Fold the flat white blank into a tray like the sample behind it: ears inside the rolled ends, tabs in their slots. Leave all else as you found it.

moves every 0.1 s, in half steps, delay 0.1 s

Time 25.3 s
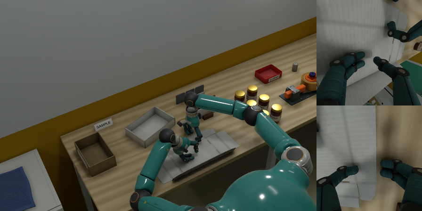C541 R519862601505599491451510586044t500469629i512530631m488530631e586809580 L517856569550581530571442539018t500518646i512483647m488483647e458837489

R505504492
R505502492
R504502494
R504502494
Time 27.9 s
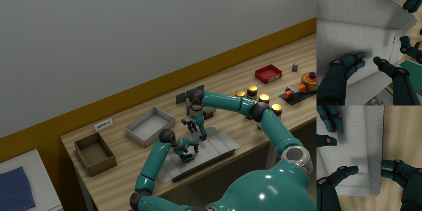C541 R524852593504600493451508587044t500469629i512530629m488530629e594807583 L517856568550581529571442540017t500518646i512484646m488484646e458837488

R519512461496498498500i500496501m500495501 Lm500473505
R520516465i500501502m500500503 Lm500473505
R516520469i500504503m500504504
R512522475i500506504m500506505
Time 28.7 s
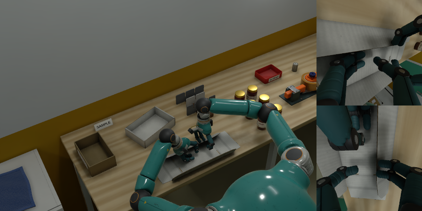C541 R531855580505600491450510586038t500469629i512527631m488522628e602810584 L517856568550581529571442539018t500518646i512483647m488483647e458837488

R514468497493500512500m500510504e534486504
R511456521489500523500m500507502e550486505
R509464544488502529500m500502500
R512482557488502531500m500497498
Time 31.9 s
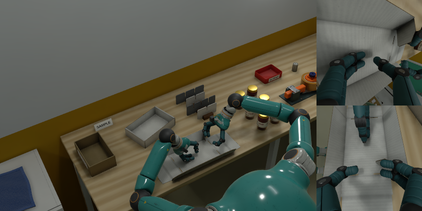C541 R540849581450582473452500588044t500469629i512530630m488530631e640816580 L517856568550581529571442540018t500518646i512483647m488483647e458837488

R589494446 Li500477504
R575516453
R552542473
R524550504
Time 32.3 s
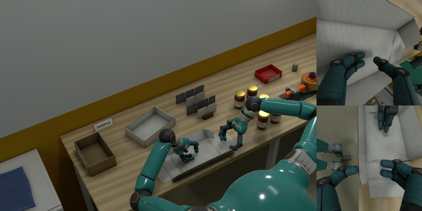C541 R558848570450582473452500588044t500469629i512530631m488530631e660805571 L517856568550581529571442540018t500518646i512483647m488483647e458837488

R497540540 Lm500474504
R470526558
R452512559
R439504544
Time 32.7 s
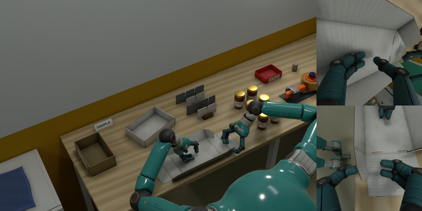C541 R559856575450582472452501588044t500469629i512530631m488530631e659809571 L517856568550581529571442540018t500518646i512483647m488483647e458837488

R429502521
R429502493
R436502468
R453502459
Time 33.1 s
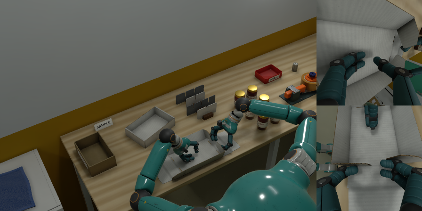C541 R545856579450582472451501587044t500469629i512530631m488530631e646818577 L517856568550581529571442540018t500518646i512483647m488483647e458837488

R478502465
R487488489
R481462517498500498500
R478436535495496492500 Lm500475504
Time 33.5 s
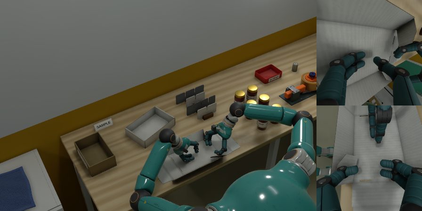C541 R539855572450582472452500588044t500469629i512530631m488530631e641819579 L517856568550581529571442540018t500518646i512483647m488483647e458837488

R487420543491490483500
R497418542490488477500
R502432536491488479500
R502456524493492484500
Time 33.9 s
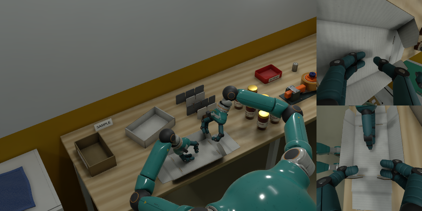C541 R536839580461586466447510584044t500469629i512530631m488530631e628812583 L517856568550581529571442540018t500518646i512483647m488483647e458837488

R499482514
R498498506
hold
hold
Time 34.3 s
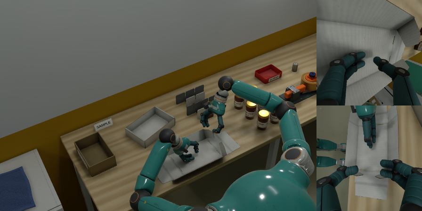C541 R537833583468587462445516582044t500469629i512530631m488530631e622808584 L517856568550581529571442540018t500518646i512483647m488483647e458837488

Rt500497502i500503502m500503502
Rt500481508i500520509m500519509
Rt500455508i500547509m500546509
Rt500443498i500562497m500562497
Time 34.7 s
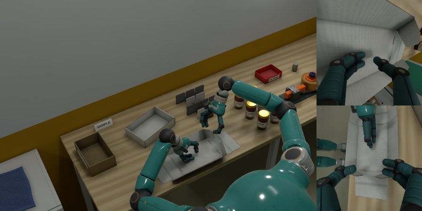C541 R537833583468587462445516582066t500458635i512541638m488541638e622808584 L517856568550581529571442540018t500518646i512483647m488483647e458837488

Rt500452490i500552488m500552488
Rt500472488
Rt500486492
hold
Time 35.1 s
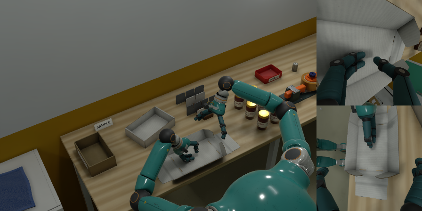C541 R537833583468587462445516582126t500403629i512601630m488600630e622808584 L517856568550581529571442540018t500518646i512483647m488483647e458837488

hold
R497526508
R497550510t500499499e504514500
R495572514498498498500e504524498
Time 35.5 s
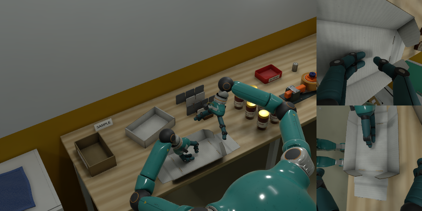C541 R537836583468587462445516582126t500399626i512602629m488601630e622809584 L517856568550581529571442540018t500518646i512483647m488483647e458837488

R497578512 Lm500474505
R503564492500502502500
R512540469506506504500
R515518459512508507500
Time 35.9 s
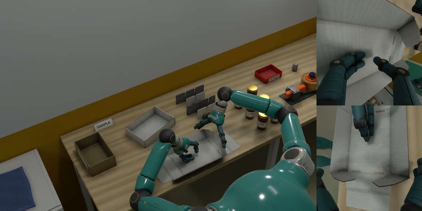C541 R537849582468587462446516582126t500398625i512602629m488601630e625815583 L517856568550581529571442540018t500518646i512483647m488483647e458837488

R513512457517510509500
R502520470521512509500
R489526491519514511500m500501500
R477522512506506506500m500501499
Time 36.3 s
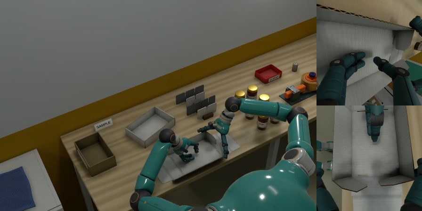C541 R539853575459589478452499588126t500398625i512602629m488602629e635815581 L517856568550581529571442540018t500518646i512483647m488483647e458837488

R469514524496498498500 Li500476504
R467510518
R468512504
R472514498498500500500
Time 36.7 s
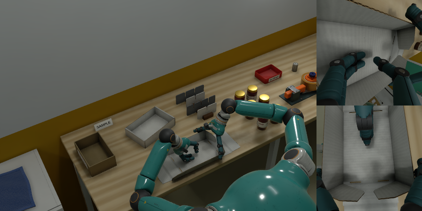C541 R533855577458588478452499588126t500398625i512602629m488602629e631818582 L517856568550581529571442540018t500518646i512483647m488483647e458837488

R476512498
R484508499
hold
hold
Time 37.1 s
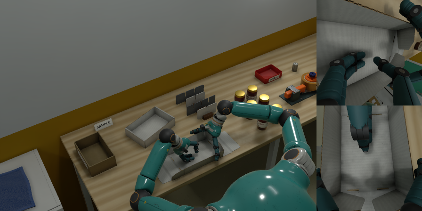C541 R529856576458588478452500588126t500398625i512602629m488602629e627819583 L517856568550581529571442540018t500518646i512483647m488483647e458837489

R498506502
L496500502500500500500t500504500i500472503m500470504
L488480503498500498500t500513500i500462500m500459501
L478464499500500496500t500519500i500456496m500453496
L466448500500500494500i500466494m500462493
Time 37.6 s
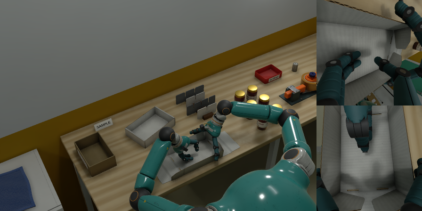C541 R529856577458588477452500588126t500398625i512602629m488602629e627819583 L516853569551581529571442540038t500523646i512467649m488468650e458835489

L456432505502500494500m500476493
L435438516i500514501m500510500
L415460524i500525503m500525503
Rm500502499 L404478528t500501500i500524502m500526502
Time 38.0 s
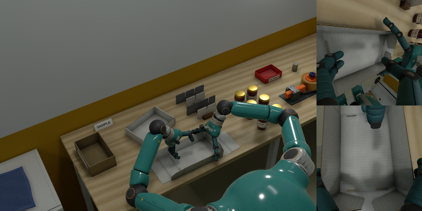C541 R529856577458588477452500588126t500398625i512602629m488602629e627819583 L507841570553580529569439539083t500537646i512438644m488436644e455828489

L402490528m500517501
L409508526i500506500
Rt500500501m500498501 L421526523502500500500
L451548513
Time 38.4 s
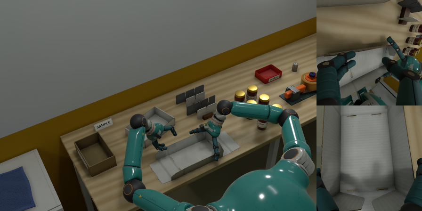C541 R529856577458588477452500588126t500398625i512602629m488605626e627819583 L486838575554579529569439539060t500538646i512461646m488461647e453822490

Rt500501501m500497502 L478558499500500500500
L506550474
L531540450m500489503
Rt500502501 L548528443m500481504
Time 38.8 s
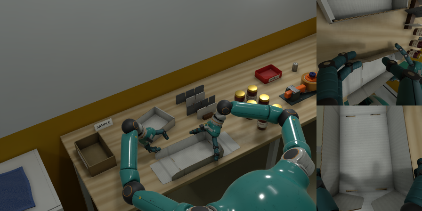C541 R529856576459588477452500588126t500397625i512602629m488601629e627819583 L479845575554579530569439538051t500538646i512463647m488478643e452824488

Rm500501499 L559524446m500475505e489544461
L562502472m500493501e501528484
Rt500501501 L568502494m500501500e513516509
L567502520i500502500m500504499e524506531
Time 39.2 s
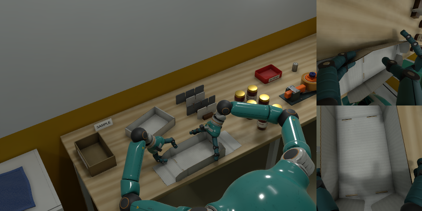C541 R529857576459588477452500588126t500399626i512602629m488601629e627819583 L490849565553579529569439539061t500538646i512461647m488459647e450832480

Rm500501499 L558502536i500503500m500504499
L541502537m500504499
Rt500501501 L522494525i500503500
L510464501i500504500m500503500
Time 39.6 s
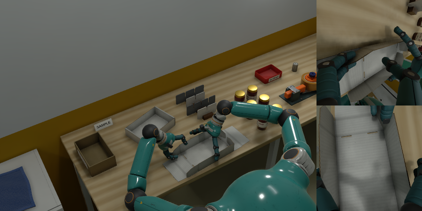C541 R529857576459588477452500588126t500398625i512602629m488601629e627819582 L501849571553579530569439539059t500538646i512461646m488462646e455832487

L508434475
Rt500501501 L508436441
L510454411i500507499m500503500
Rm500502499 L513474391i500510499
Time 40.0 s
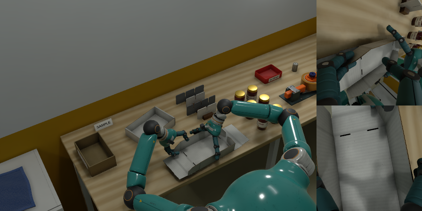C541 R530854575459588476451501587126t500398625i512602629m488601629e626818583 L502840567553579531569439539062t500538646i512457647m488461646e452829485

L516484383i500514499m500506500
Rt500502502 L519494385i500517499m500509500e472516434
L517504393i500520499m500510500
Rm500495504 L513528417i500521498m500509499
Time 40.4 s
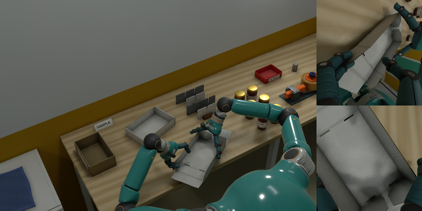C541 R530853575461588473448503585126t500397625i512602629m488607624e626818583 L503838544552579533569438538065t500538646i512453647m488460647e444832469

Rt500502502m500493506 L499550452i500517498m500501500
Rm500492506 L488552495i500500499m500497500
Rm500494505 L476540532i500492501m500496500
R506514502494504496500m500495504 L472522558i500491501m500496500
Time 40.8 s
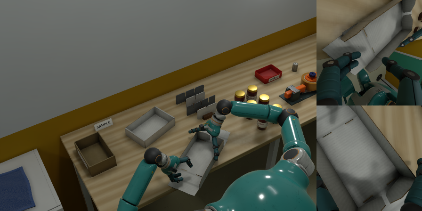C541 R528855577458588479450497587126t500397625i512602629m488604627e626819583 L504846533554579530569438538051t500538646i512473645m488467646e442837458

Rm500496503 L478508570i500494501
R504514500 L501502570i500497500
L524502567i500498500
L547502551
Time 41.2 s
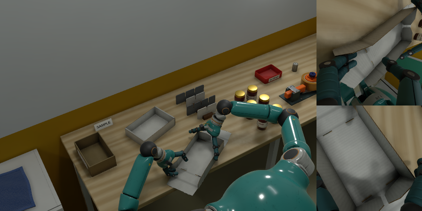C541 R528855577458588480451497587126t500398625i512602629m488602629e626819583 L500849546554579529569439539057t500538646i512464646m488463646e445837467

L560500534
L553500515
Rm500498502 L534496502
L510474501
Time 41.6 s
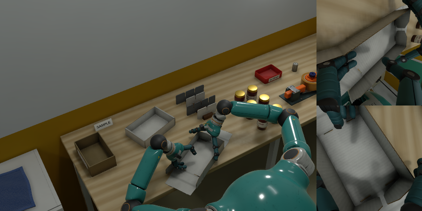C541 R529856577458588480451497587126t500398626i512602629m488601629e626819583 L511849554554579529569439539058t500538646i512463646m488463646e450837477

Rm500498502 L493452509
Rm500497502 L487444513
L489450511
L494470506
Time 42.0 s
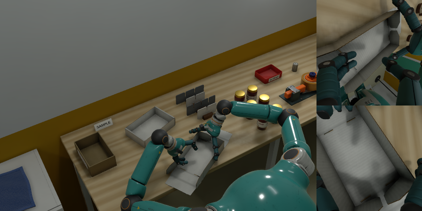C541 R529856577458588479451497587126t500398626i512602629m488603628e626819583 L511840555554579529569439539058t500538646i512463646m488463646e450833481

hold
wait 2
Rm500499501
hold
Rt500502501m500499501 L498502502
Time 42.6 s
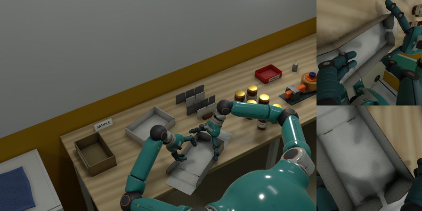C541 R529856577458588479451497587126t500398626i512602629m488602629e626819583 L510837556554579529569439539058t500538646i512463646m488463646e450830482

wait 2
Rt500501501
hold
Rt500500501 L496502500t500496500i500504500m500504500
L471502492498500504500t500488500i500512500m500512500
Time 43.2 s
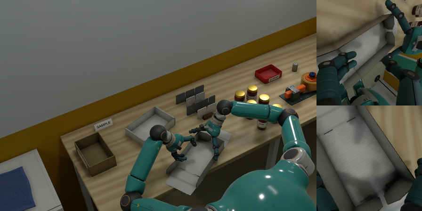C541 R529856577458588479451497587126t500399626i512602629m488603628e626819583 L510837556554579529569439539058t500538646i512463646m488463646e450830482

Rt500501501 L441504482496500506500t500488500m500512500
L416506475496500506500t500488500i500512500m500512500
L404508472497502508500t500489500i500512500m500511500e473494454
L400508470495502508500t500492498i500506499m500506499
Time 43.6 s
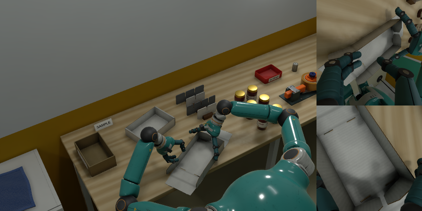C541 R528856577458588479451497587126t500398626i512602629m488603628e626819583 L496838552551582528571442540031t500525646i512476646m488476647e446829476

L404512470495500508500t500497500i500502500m500502500
L416524473495500510500t500494498i500504499m500504499
L433538480497500510500t500485494i500512496m500512496
L459550487495500510500t500498500i500501500m500502500
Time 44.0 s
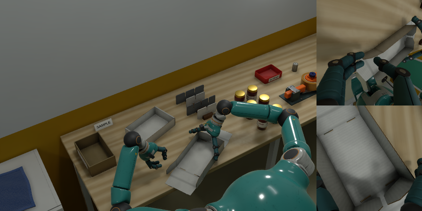C541 R528856577458588479451497587126t500398626i512602629m488603628e626819583 L477842545545586525575449541017t500517644i512482646m488482646e441827467

L479556491495500508500t500492497i500507498m500507498
L492550497496500506500t500508503i500496502m500495502
L494540498498500504500t500507503i500497502m500496502
L498522500
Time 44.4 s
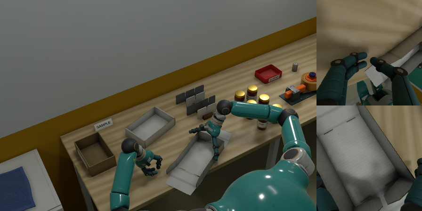C541 R529856577458588479451497587126t500398626i512602629m488603628e626819583 L472853544541589522578454543009t500513643i512486645m488486645e441829462

L500508500500500502500
hold
Rm500497502 L500500502
R504514500
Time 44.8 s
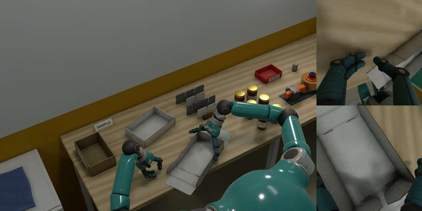C541 R529856577458588479451497587126t500398626i512602629m488603628e626819583 L472855543540589522578455543017t500518646i512484647m488483647e441830462

R504526500
R504538500t500501501
R506542498
R506544500
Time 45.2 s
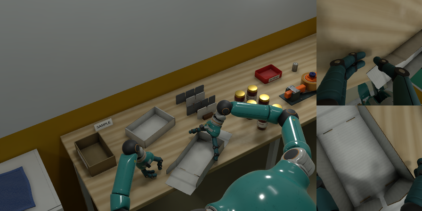C541 R528856577458588479451497587126t500398625i512602629m488602629e626819583 L472854543540589522578455543018t500518646i512484647m488483647e441830462

R506540500m500498502
R506536500m500498502
R504534500
hold
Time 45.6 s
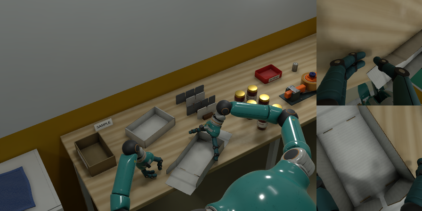C541 R528856577459589479451497587126t500398625i512602629m488604627e626819583 L472854543540589522578455543018t500518646i512484647m488483647e441830462

hold
Rm500495504 L498478502
R506534500 L500452502
Rm500494505 L506430506500498500500
L519424511500492498500
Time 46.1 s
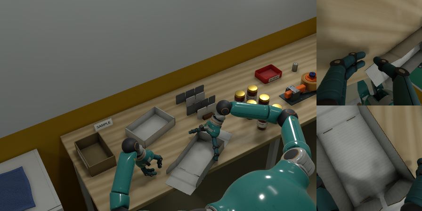C541 R528856577459589479451497587126t500398625i512602629m488604627e626819583 L472849543540589522578455543018t500518646i512484647m488483647e440828463

Rt500502502 L543444517502482496500
Rm500494505 L568472526504472494500
L582490531506468494500e516518527
Rm500493505 L584496531508466493500
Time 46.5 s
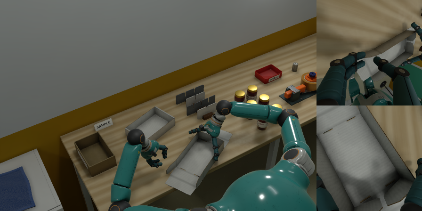C541 R528856577459589479451497587126t500398625i512602629m488604627e626819583 L481837546539588528571452551018t500518646i512484647m488483647e441824468

L584500531505466492500
R506532500m500493505 L582502529505466492500
R506526500 L574518527506470494500
R506518500 L562536524506474494500
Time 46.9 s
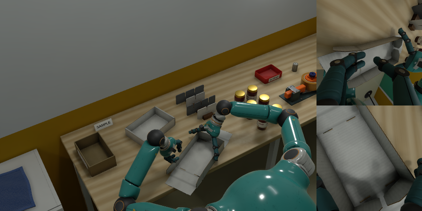C541 R528856577459589479451497587126t500397625i512602629m488602629e626819583 L499837553534584542554446565018t500518646i512484647m488483647e445827475

R504510500t500503502 L535552516504484496500
R504504500m500496503 L510562507
R504500498 L498558504
R504498498m500498502 L494548504
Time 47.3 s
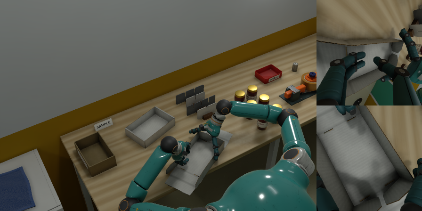C541 R529856577459589479451498587126t500399626i512602629m488600630e626819583 L508846556531582548544443569018t500518646i512484647m488483647e449834477

Rt500501501m500499501 L485530511500502500500
Rt500500501m500500501 L475512520500506500500
Rm500500501 L474502526500514500500
R500504500t500499500m500500501 L480500527500522500500
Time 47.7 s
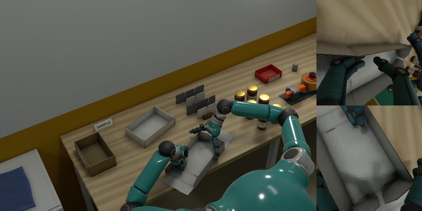C541 R529855577459588478452499588126t500400627i512602629m488600630e626819583 L505853559532582548545443568018t500518646i512484647m488483647e449837474

R500508500m500499500 L482500531500528500500
R500510500 L482500533500530500500
R500510500t500500499 L484502535500530500500
R500510500m500499501 L488502537500530500500
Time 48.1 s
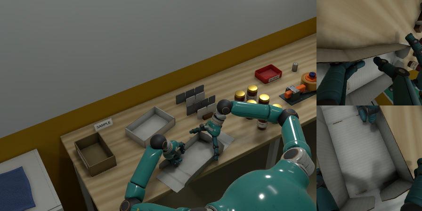C541 R529856577459588478452499588126t500398627i512602629m488602629e626819583 L500853565540582540558443559018t500518646i512483647m488483647e450835478

Rm500501500 L490500535500526500500
R502508498t500499499m500501499 L492500529500524500500
R500506498 L493500522502518500500
R500506498 L497502516500512500500
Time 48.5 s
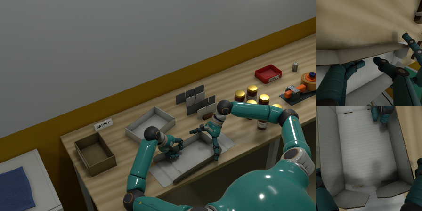C541 R529857577459588478452499588126t500398626i512602629m488603628e627819583 L498853572548582531568443546018t500518646i512483647m488483647e453831486

L499502508500506500500i500499500
L500500502
L505494492
R500506498m500501499 L511490481
